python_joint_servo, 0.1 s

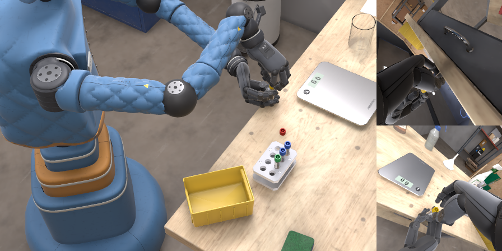R joints 100 27 -85 80 53 -103 98, 654 -225 95, 0 -1 -100, 62 -78 1, 24, tips 17 26 123, 25 67 124, 6 66 124, -13 40 67. L joints 72 -6 -85 47 12 18 -42, 664 -222 24, 85 -53 4, 52 85 8, 0, tips 25 -49 120, 25 -60 123, 6 -31 88, -14 -59 121. Torso joints 304. Camera 314 -1375 1409, 5 62 -78, 98 -17 -7
right.servo_j([1.738, 0.471, -1.490, 1.397, 0.934, -1.805, 1.715])
right.gripper.move(0.024)
right.move_thumb(0.017, 0.026, 0.123)
right.move_index(0.025, 0.067, 0.124)
right.move_middle(0.006, 0.066, 0.124)
right.move_ring(-0.013, 0.040, 0.067)
left.servo_j([1.265, -0.108, -1.483, 0.813, 0.203, 0.313, -0.733])
left.gripper.move(0.000)
left.move_thumb(0.025, -0.049, 0.120)
left.move_index(0.025, -0.060, 0.123)
left.move_middle(0.006, -0.031, 0.088)
left.move_ring(-0.014, -0.059, 0.121)
torso.move(0.304)

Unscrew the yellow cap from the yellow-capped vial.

right.gripper.move(0.017)
right.move_thumb(0.017, 0.028, 0.123)
right.move_index(0.025, 0.063, 0.124)
right.move_middle(0.006, 0.061, 0.124)
right.move_ring(-0.013, 0.041, 0.066)
left.move_thumb(0.025, -0.057, 0.116)
left.move_index(0.024, -0.049, 0.118)
left.move_middle(0.006, -0.038, 0.097)
left.move_ring(-0.013, -0.050, 0.117)
